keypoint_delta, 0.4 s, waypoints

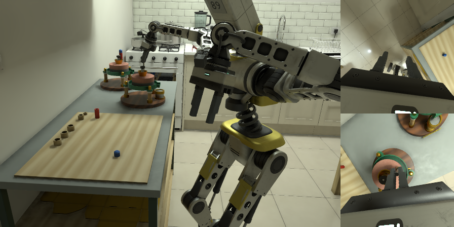R -152 337 1693, -33 94 12, 35 0 94, 9. L 89 281 699, -24 95 -19, -63 0 77, 50. Base. Camera 575, 1 37 93, 100 -2 0

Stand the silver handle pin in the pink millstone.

R500512500503500508496500492 L500500500 B500500500
